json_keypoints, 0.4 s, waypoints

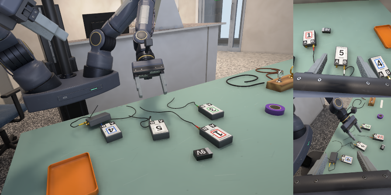R 501 -110 345, -15 72 -67, 98 21 0, 74. L 558 137 128, 66 -34 -67, -46 -89 0, 74. Camera 1022 -207 362, -76 52 -40, 59 80 -9
{"right": {"points": [519.5, -197.1, 425.4, 454.9, -119.9, 344.9, 547.3, -100.4, 344.8]}, "left": {"points": [478.8, 178.3, 208.7, 536.0, 95.4, 128.2, 579.8, 179.1, 128.6]}}

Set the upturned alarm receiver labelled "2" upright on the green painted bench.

{"right": {"points": [519.5, -197.0, 425.5, 454.9, -119.7, 344.9, 547.3, -100.2, 344.9]}, "left": {"points": [456.9, 189.6, 248.2, 513.9, 106.7, 167.5, 557.7, 190.4, 167.9]}}
